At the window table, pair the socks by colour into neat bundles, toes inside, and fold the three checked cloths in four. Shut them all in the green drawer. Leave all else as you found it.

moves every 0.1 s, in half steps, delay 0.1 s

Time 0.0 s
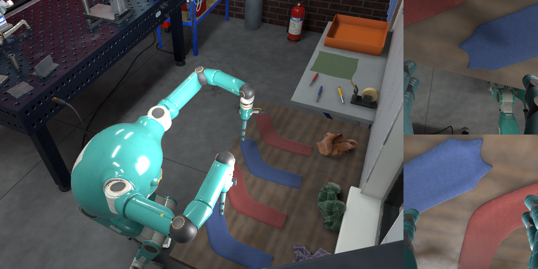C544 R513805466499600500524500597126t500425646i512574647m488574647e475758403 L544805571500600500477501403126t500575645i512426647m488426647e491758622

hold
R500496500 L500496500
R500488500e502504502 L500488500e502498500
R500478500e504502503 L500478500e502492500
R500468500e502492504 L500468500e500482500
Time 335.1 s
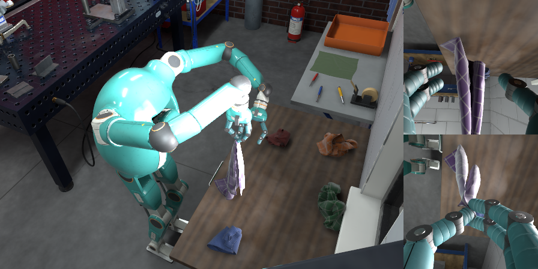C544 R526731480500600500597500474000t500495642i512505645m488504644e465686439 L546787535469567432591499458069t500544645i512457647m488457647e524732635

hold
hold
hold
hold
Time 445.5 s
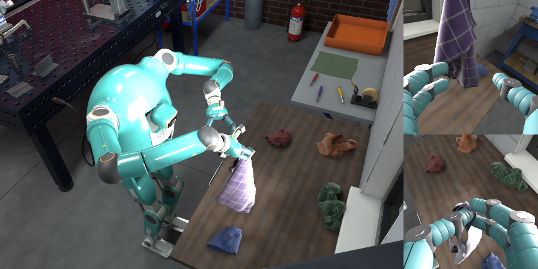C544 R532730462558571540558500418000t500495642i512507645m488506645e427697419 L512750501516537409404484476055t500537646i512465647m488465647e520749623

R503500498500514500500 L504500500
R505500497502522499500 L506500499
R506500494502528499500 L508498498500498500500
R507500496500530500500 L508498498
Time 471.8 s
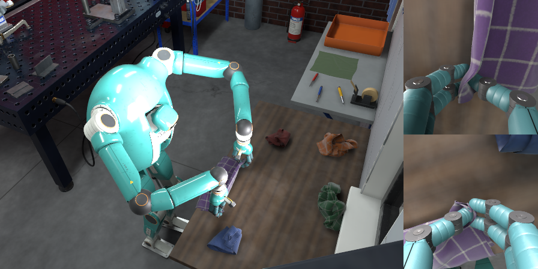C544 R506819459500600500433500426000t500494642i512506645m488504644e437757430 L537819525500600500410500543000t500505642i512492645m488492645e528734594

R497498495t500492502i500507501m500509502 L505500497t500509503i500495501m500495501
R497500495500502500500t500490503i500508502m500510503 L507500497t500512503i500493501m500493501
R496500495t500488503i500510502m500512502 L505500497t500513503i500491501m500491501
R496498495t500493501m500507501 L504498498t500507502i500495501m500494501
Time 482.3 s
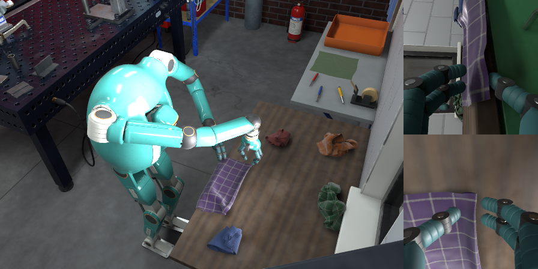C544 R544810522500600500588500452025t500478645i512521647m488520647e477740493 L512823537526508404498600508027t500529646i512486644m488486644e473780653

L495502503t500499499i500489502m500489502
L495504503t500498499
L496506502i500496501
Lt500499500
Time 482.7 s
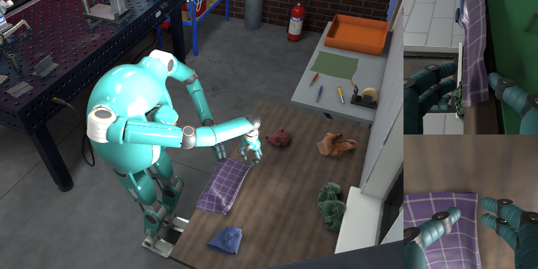C544 R544810523500600500588500452025t500478645i512521647m488520647e477740493 L511823537525507404498600507037t500529645i512474646m488474646e473781652

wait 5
L502498499
hold
hold
hold
L500496500t500498500i500502500m500501500
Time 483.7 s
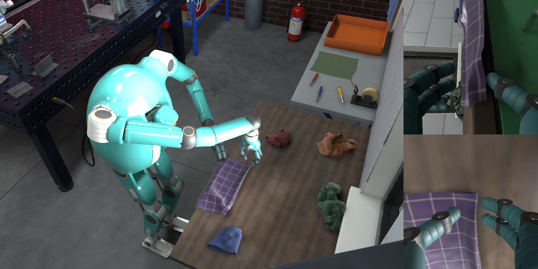C544 R544810523500600500588500452025t500478645i512521647m488520647e477740493 L511824537525507404498600507038t500528645i512473647m488473646e473781652

L500494500t500494499i500505499m500504500
L500494500t500498500i500502500m500501500
L501492502t500492498i500507499m500507499
L501490502t500498501i500502501m500502501
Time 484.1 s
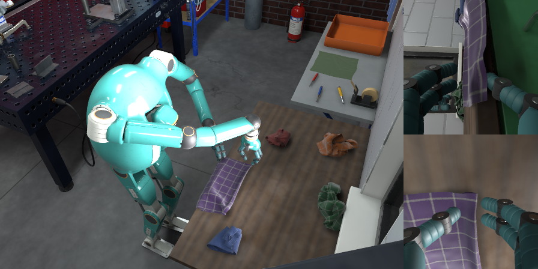C544 R544810523500600500588500452025t500478645i512521647m488520647e477740493 L511823537525507404498600507032t500524645i512476646m488476646e473780653

L502490499t500497500i500503500m500502500
L501492497t500490497i500508498m500508498
L500494500t500498500i500502500m500502500
Lt500493498i500507498m500507498
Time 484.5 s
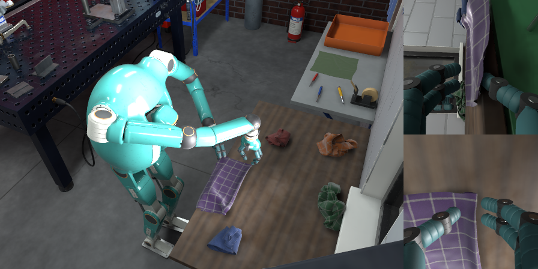C544 R544810523500600500588500452025t500478645i512521647m488520647e477740493 L512821537526507404498600507018t500517643i512482646m488481645e473780653

Lt500505502i500497501m500498501
Lm500498501
hold
hold
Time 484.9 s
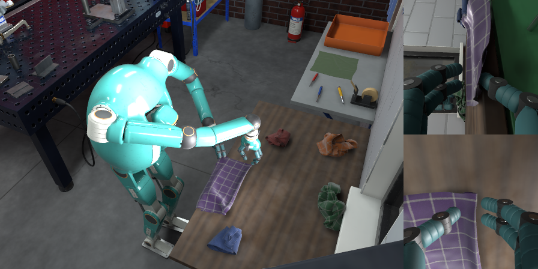C544 R544810523500600500588500452025t500478645i512521647m488520647e477740493 L512821537526507404498600507021t500519645i512481646m488481646e473780654

hold
R500504500 L501498497505498502500i500501500m500501500
R497512499500502500500 L501498497511498504500t500497499i500502499m500503499
R494520496 L501496497518498505500t500490497i500508498m500508498
R495524494500504500500 L501496497522496505500t500486495i500510497m500510497
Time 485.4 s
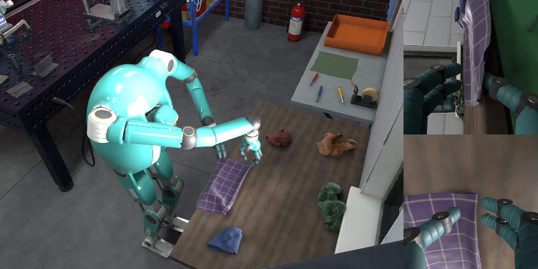C544 R544811523500600500587500451025t500478645i512521647m488520647e477740493 L512821537526511404497599511022t500520645i512481646m488481646e472779654

R495526494500504500500 L498496496525496506500t500482492i500514495m500514495
R496524495500504500500 L498496496523498507500t500502503i500501502m500500502
R496518497 L500498500515498504500t500504503i500498502m500498502
R499514498 Lt500496499i500504499m500504499
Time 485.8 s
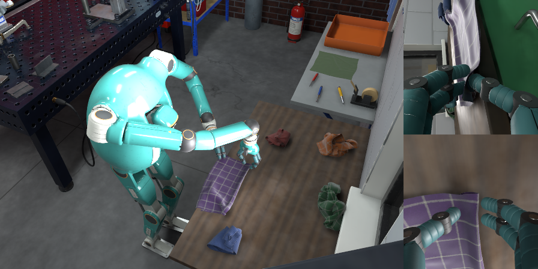C544 R543816521500600500586500449025t500478645i512521647m488520647e476743492 L512820536528529408492596527000t500507641i512491643m488491644e472778656

R500510500 L500502500t500483491i500514494m500514494
R500508500 L500502500t500485493i500512495m500513495
R500508500 L500502500t500507504i500495503m500495503
R501510502 L499502503t500499500i500501500m500502500
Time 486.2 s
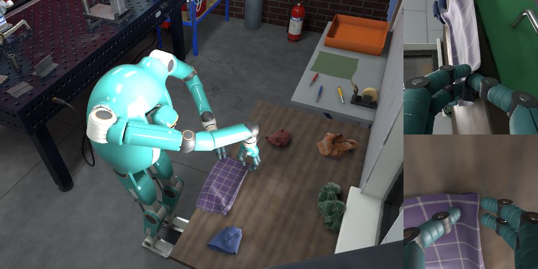C544 R543819521500600500586500448025t500478645i512521647m488520647e475745493 L512821537528531409491595530000t500506641i512493644m488493644e472778656

R501508502 L499502503t500489495i500509496m500509496
R500504500 Lt500481490i500515493m500515493
hold
hold
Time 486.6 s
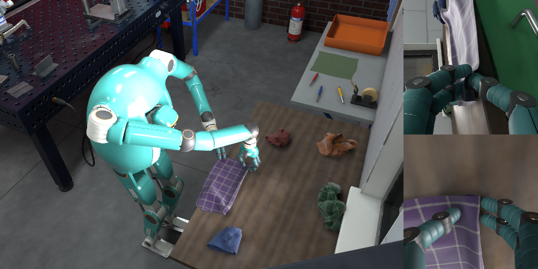C544 R543821521500600500586500448025t500479645i512521647m488520647e475745494 L512821537528531409491595530000t500505642i512494644m488493644e472778656

hold
Li500513494m500514493
R500502500t500501500i500498500m500498500
R498502501t500508498i500494498m500494498
R496500502t500501500i500499500m500499500
R496502502t500508497i500494498m500494498
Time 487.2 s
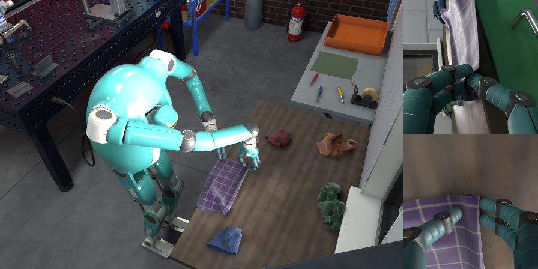C544 R542821521500600500586500448019t500482644i512518646m488517646e475745494 L512821537528531409491595530000t500505642i512494644m488493644e472778656

R496502502t500515494i500488496m500488496
R497500504t500521490i500482493m500482493
R496500502t500517492
R496500502t500512495i500489496m500489496
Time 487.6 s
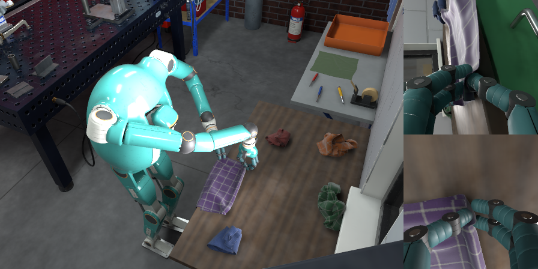C544 R542821522500600500586500448000t500494640i512508643m488508643e475746492 L512821537528531409491595530000t500505642i512494644m488493644e472778656

R496500502
R496500502m500489496
R496500502t500513494i500489496m500487496
R496500502m500487495
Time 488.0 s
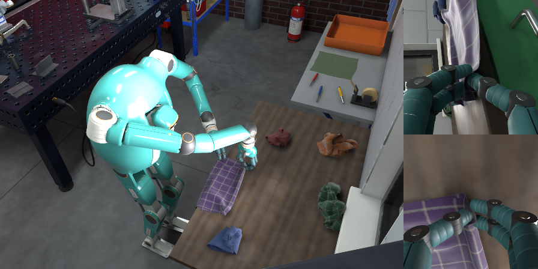C544 R541821522500600500586500448000t500494641i512507643m488508644e475746491 L512821537528531409491595530000t500505642i512494644m488493644e472778656

Rt500514493i500488495
R498502501i500488495m500486494
Rt500515492
Ri500487494
hold
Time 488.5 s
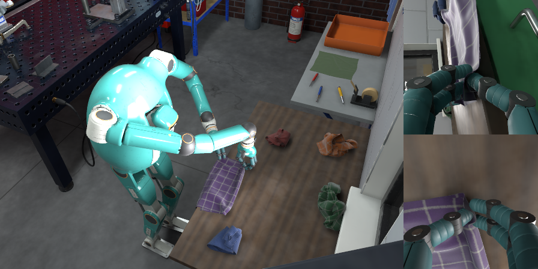C544 R540821522500600500586500448000t500494642i512507644m488508645e475747490 L512821537528531409491595530000t500505642i512494644m488493644e472778656

hold
R500494500502498499500 L499494498504502498500
R499486498505496497500 L501486497507502497500
R498478496507494497500 L501476497513502494500
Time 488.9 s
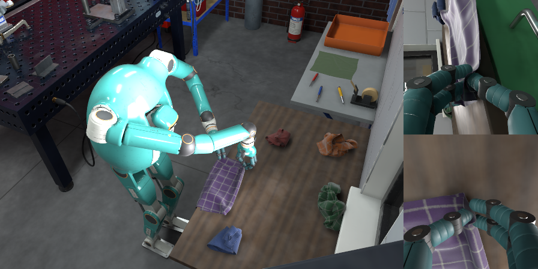C544 R540820523501600501586500449000t500494642i512506644m488508645e475747490 L512820537528532410492595532000t500505642i512494644m488493644e472777656

R497472495508492494500m500485493 L500470496518504491500
R496470497510490493500 L500468496520506490500
R497470495511490495500 L499468494518506491500
R497466490513492494500 L499464489516506492500
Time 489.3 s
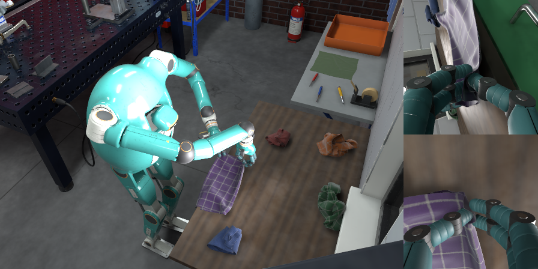C544 R540814522505600508589499455000t500494642i512506644m488508645e474747480 L512814536527542414499590544000t500505642i512494644m488493644e476775657

R495462485513494494500e491492444 L498460486515508490500
R493458477515498495500e487490440 L493456477514512489500
R492454470515500495500 L493454472514514489500
R493452468516500492500 L494452470514516489500
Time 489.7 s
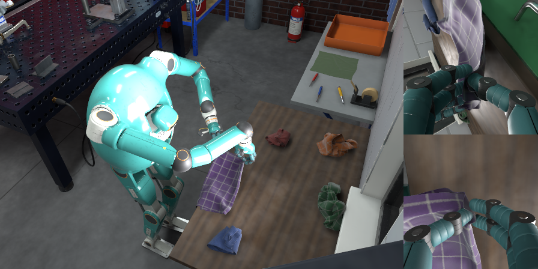C544 R539805518509598518591500458000t500494642i512506644m488508645e472746468 L511805532525550417509584553000t500505642i512494644m488493644e484771655

R492454469516500492500 L494452470514516489500
R493452468516500492500 L493448468514516489500e570462462
R493452468515500495500 L492450469514514489500e570454457
R492450466515500495500 L493450468513514489500e568456452
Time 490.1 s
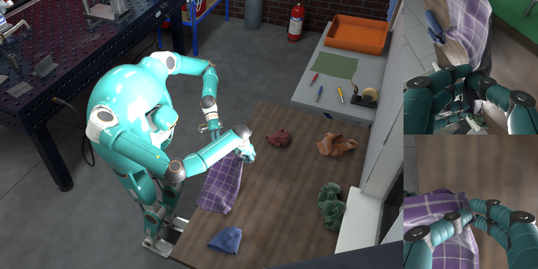C544 R538795511515594530590499457000t500494642i512506644m488508645e467745456 L510795525520557420523576560000t500505642i512494644m488493644e498765647

R490448465514498493500 L492446466513514489500e563458447
R489452463513498494500 L490448465513514489500e559458443
R493442461513500494500 L490440460511514486500e555452438
R491448462513500496500 L489446463512514488500e551448435
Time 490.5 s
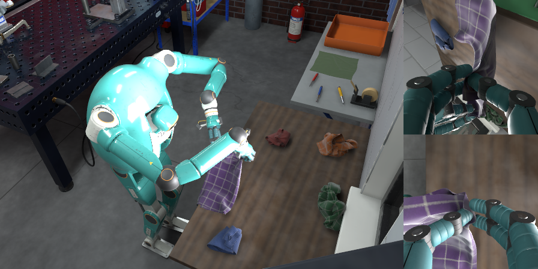C544 R536783504519590539591499458000t500494642i512506644m488508645e461744446 L508783518517563424536568564000t500505642i512494644m488493644e512755636

R489448463513500494500 L492446464512512488500e548442435
R488448461513500494500 L491446462512512488500e545434432
R490444460513500494500 L491444462512512488500e539424434
R491446462513500496500 L489444463510512489500e532418438
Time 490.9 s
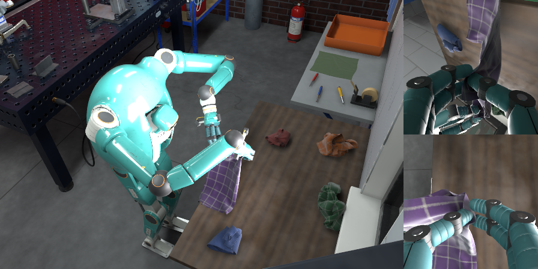C544 R534771495523585548591499458000t500494642i512506644m488508645e456741438 L506771509517567428548558566000t500505642i512494644m488493644e523743622

R491450467511498495500 L490446465511512490500e524418444
R492452470509500496500 L493452472507508492500e514432455
R492454475509500496500 L493454477502506495500e509450467
R492460479509500496500 L492458479501504497500e505460473
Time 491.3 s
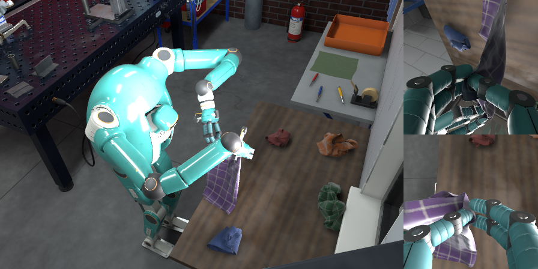C544 R532760488526580555590500457000t500494642i512506644m488508645e451739433 L505760503517571431556550565000t500505642i512494644m488493644e528726610

R492458479509500496500 L492456479501504497500e503458474
R492454479507500497500 L492454479e501454475
R492460479508500498500 L491458478501504497500e499454476
R494458478509500496500 L494456478500504496500e496448478
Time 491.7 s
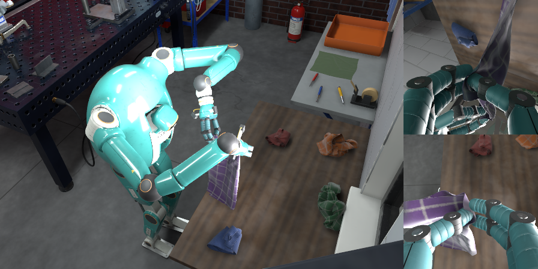C544 R531751484528575559591500457000t500494642i512506644m488508645e449737430 L503751498516571431559549564000t500505642i512494644m488493644e529717604

R494456478509498496500 L492456479e493444481
R494468483505500497500 L495468485501502497500e493452486
R496476487504500498500 L497476488e496464491
R497488495 L499488494e498480496
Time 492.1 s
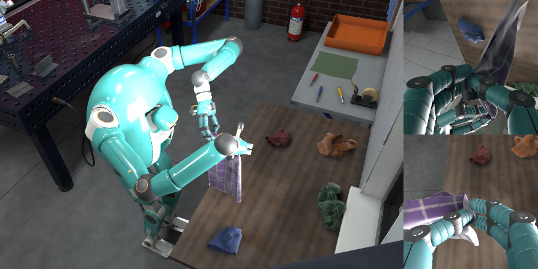C544 R529742480530571563591500458000t500494642i512506644m488508645e447734428 L502742494516571431562547563000t500505642i512494644m488493644e528705600

hold
hold
hold
hold
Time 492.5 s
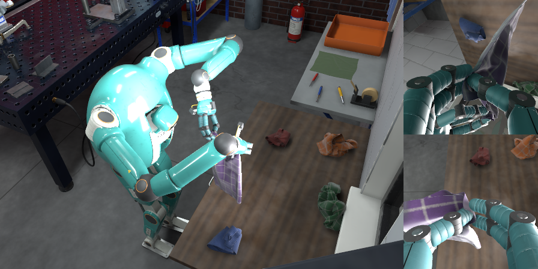C544 R529741479530571564591500458000t500494642i512506644m488508645e447733428 L502741493516571431562547563000t500505642i512494644m488493644e528703599

hold
hold
L498502501
hold
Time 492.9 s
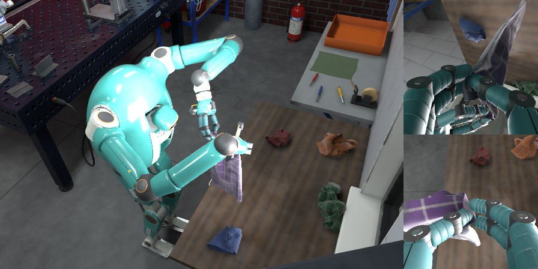C544 R529742479530571564591500458000t500494642i512506644m488508645e447734428 L502741493516571431562547563000t500505642i512494644m488493644e528703599

hold
hold
hold
hold
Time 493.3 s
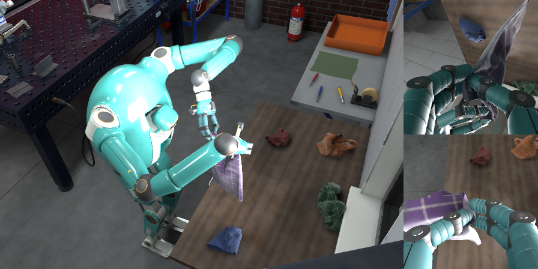C544 R529742479530571564591500458000t500494642i512506644m488508645e447734428 L502742493516571431562547563000t500505642i512494644m488493644e528703599

hold
hold
hold
hold
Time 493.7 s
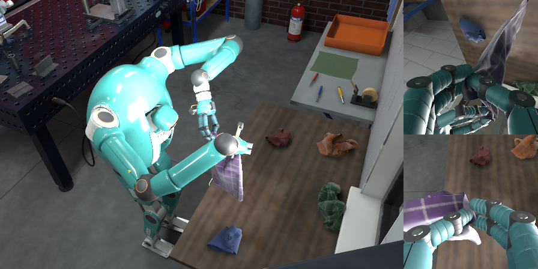C544 R529742479530571564591500458000t500494642i512506644m488508645e447734428 L502742493516571431562547563000t500505642i512494644m488493644e528703599

hold
R498506496 L498504496
R497512493 L497512493
R496518487 L497520488
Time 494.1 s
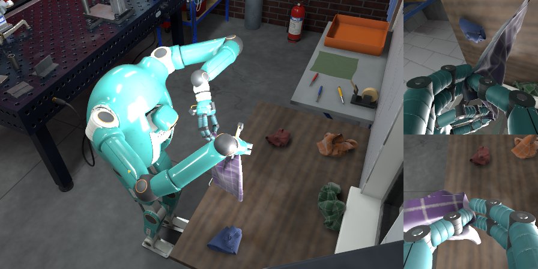C544 R529743479530571564591500458000t500494642i512506644m488508645e447734428 L501742493516571431562547563000t500505642i512494644m488493644e528703599

R495522485 L495524485
R491526482 L491526482
R490528480 L490528480
R489530477 L489530477
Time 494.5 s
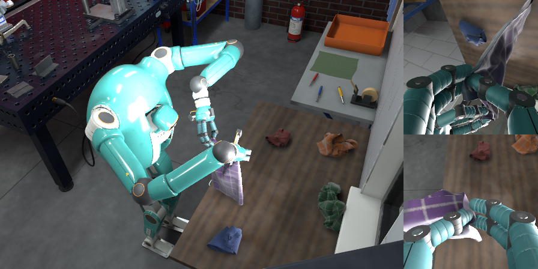C544 R527748475530571564591500458000t500494642i512506644m488508645e444737426 L500747489516571431562547563000t500505642i512494644m488493644e528706595

R487532473 L488530475
R487532473 L487530473
R487532473 L485532474
R487532473 L485532474e495508467
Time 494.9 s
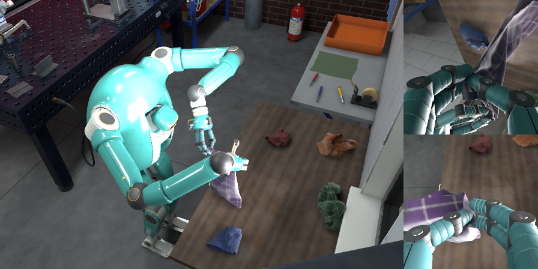C544 R525755470530571564591500458000t500494642i512506644m488508645e440740424 L497754484516571431562547563000t500505642i512494644m488493644e528711588

R487530473 L487532473e493496468
R487532473 L486530471e493502468
R487532473 L487530473e493512468
R488532470 L487532473e491508467
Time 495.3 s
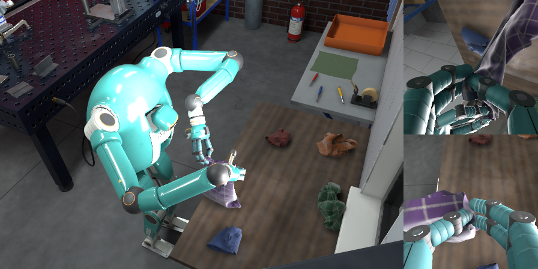C544 R522761464530571564591500458000t500494642i512506644m488508645e435744423 L494761478516571431562547563000t500505642i512494644m488493644e527712580

R488532470 L486532471e491498467
R486532471 L485530469497500499500e491506467
R483534470 L485534469496500500500
R484532468 L485534469496500500500
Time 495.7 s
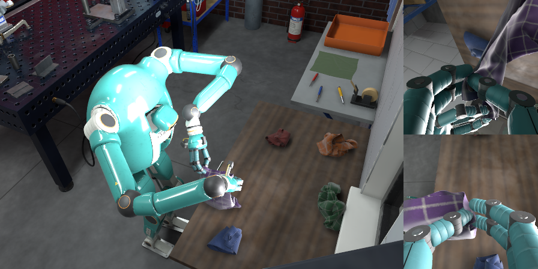C544 R519769457530571564591500458000t500494642i512506644m488508645e430747421 L491768471516570430562548562000t500505642i512494644m488493644e525714572

R484532468 L485532469496500500500
R485532469 L485532469495500498500
R485532469 L485532469
R487532469 L485532469497500499500
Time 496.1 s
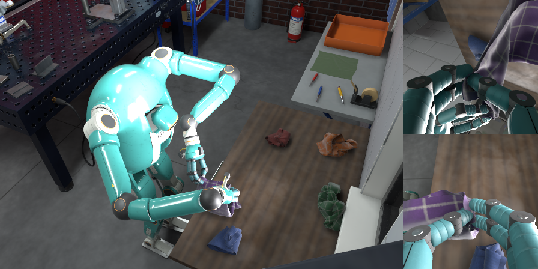C544 R516776450530571564591500458000t500494642i512506644m488508645e426749420 L488776464517568428562549561000t500505642i512494644m488493644e522721566

R485534469 L485532469496500500500
R484534468 L483534470496500500500e482522471
R485532469 L485532469495500498500e481506469
R488524475 L488526475e483504475
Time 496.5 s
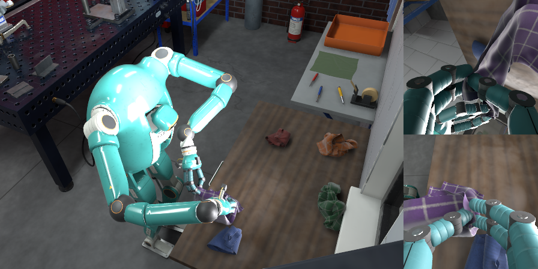C544 R512783443530571564591500458000t500494642i512506644m488508645e423751420 L485783457517566426562551560000t500505642i512494644m488493644e519727559

R491518482 L491518482
R496510491 L496508491
hold
hold
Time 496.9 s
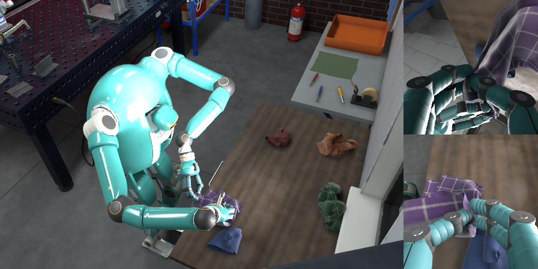C544 R511786440530571564591500458000t500494642i512506644m488508645e421752420 L483786454517565426563551559000t500505642i512494644m488493644e516728555

hold
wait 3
R503504505496502502500 L503506507499498503500
R506508513491504504500 L508512516499498507500
R510514522486504507500 L512516525502496513500
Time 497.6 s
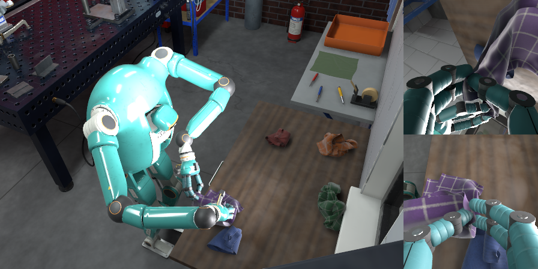C544 R511787441530572562590500457000t500494642i512506644m488508645e421752420 L484787455517565426561552559000t500505642i512494644m488493644e516728556

R511518528482506509500 L515520531502494517500
R512520530481508511500 L516522534502494517500m500514494
R512520530481508511500 L516524534502494517500
R514520529480506510500 L516522534502494517500
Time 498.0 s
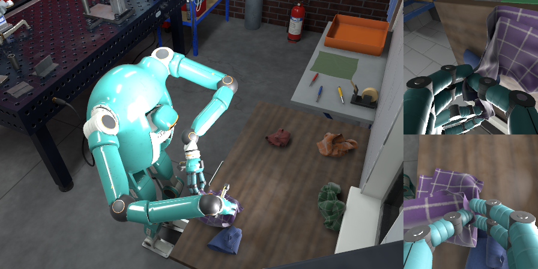C544 R514791447527582550588500453000t500494642i512506644m488508645e424752420 L487791462512567427553558562000t500505642i512494644m488493645e520732563

R512522530480506510500 L516524534502494517500
R512520530483506510500 L516524532503494516500t500484491i500513494m500514493
R513522527483506510500 L517524530502494514500
R514522524485506510500 L516526528502494513500
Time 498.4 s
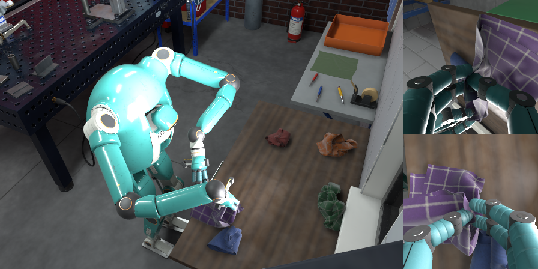C544 R516796453522590537586500449000t500494642i512506644m488508645e429751422 L490796469507569428542563565000t500505642i512494644m488493645e523735572

R513524523486506509500 L515528526500492513500
R513522523486504509500 L514528524500492513500
R510524522486504509500 L514526524502494513500
R513524523486504509500e532494516 L517526525501494511500
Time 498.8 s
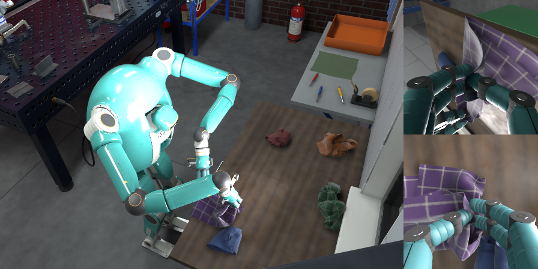C544 R519801458517595526584500446000t500494642i512506644m488507645e435751426 L493802475504570429532567567000t500505642i512494644m488493645e524740579

R512524521486504509500 L516528523501492511500
R513522523486504509500 L514528524502492513500
R512522521488504508500 L513526523500492513500
R510520517490504507500 L511524519500494509500
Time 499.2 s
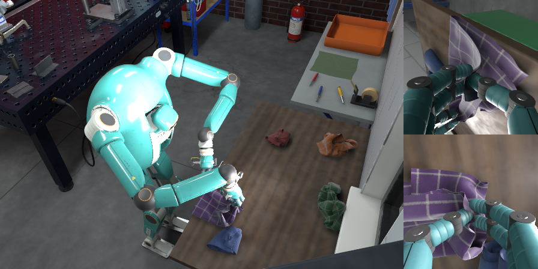C544 R521806462511598516582500443000t500494642i512506644m488507645e443751430 L496808481502571429522569569000t500505642i512494644m488493645e525744586

R506520513492504506500 L509520514501496506500
R505516511492502506500 L507518510501496506500
R505518511492502506500 L507520510499496507500
R508518512494502505500 L507520510499496507500
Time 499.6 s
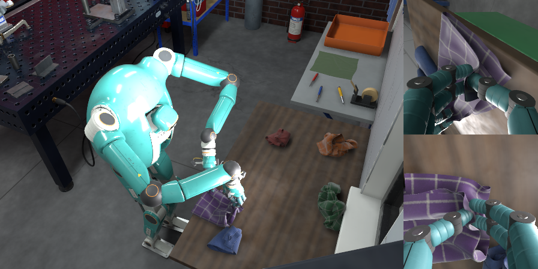C544 R523810465507599509581500441000t500494642i512506644m488507645e448751434 L498813484500571429515570570000t500505642i512494644m488493645e524747590

R507516510493502503500 L505518511501496506500
R504512509493502503500 L503514507500496504500
R503510507 L503510505500498504500
R502506504499502503500
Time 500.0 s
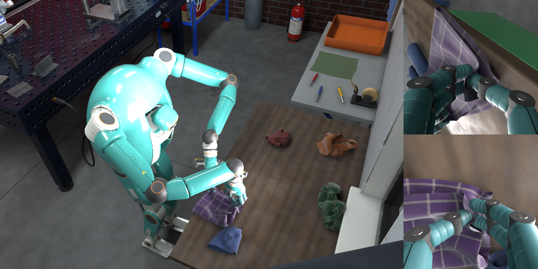C544 R524814467504600505580500440000t500494642i512506644m488507645e451752438 L499817486499571429510571570000t500505642i512494644m488493645e524749593

hold
hold
L500502500
hold
R503504501
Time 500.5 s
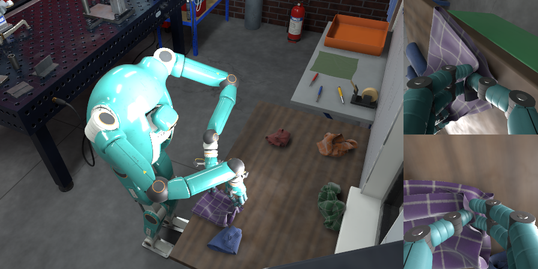C544 R524814467503600504580500440000t500494642i512506644m488507645e452752439 L499817486499571429510571570000t500505642i512494644m488493645e524749593

R504506500t500515492i500488495m500487494 Lt500486492i500511495m500513494
R506508499t500513494i500489496m500488495 Lt500489495i500509497m500510496
R506506499t500512494i500490496m500489495 Lt500491496i500507498m500509497
R506502499t500508496i500494497m500492497 L499498498t500495498i500504499m500505498
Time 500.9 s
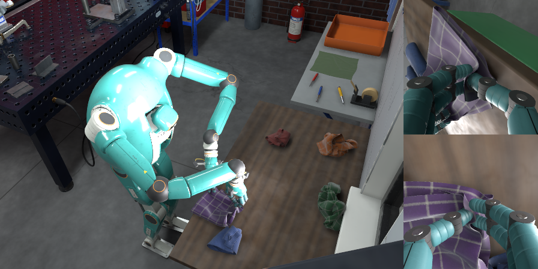C544 R525815467503600504580500440000t500494642i512506645m488507645e453752440 L499817486499571429510571570000t500505642i512494644m488493645e524750593

R505500497t500498501i500503500m500501500 L499496498t500503501i500497501m500498500
R505500497t500491503i500508502m500507502 L498494496t500509502i500493501m500493501
R505500497t500489503i500509502m500508502 L498494496t500510502i500493501m500493501
R505498497t500488503i500510502m500510502 L500494496t500510502i500492501m500492501
